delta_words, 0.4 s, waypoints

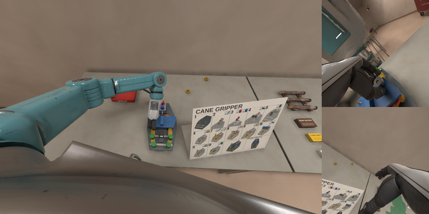R 450 129 205, 0 100 0, 26 0 97, 96, tips 15 -12 123, 21 106 124, 4 106 125. L -40 558 261, -1 99 -14, 6 14 99, 37, tips 15 -21 124, 24 -72 125, 6 -73 126. Base. Head 15 57. Camera 1427, 0 84 54, 100 0 0

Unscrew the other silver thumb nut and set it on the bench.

R right 0 L right 0 close 12t500494500i500505500m500507500 B500500500 E499500
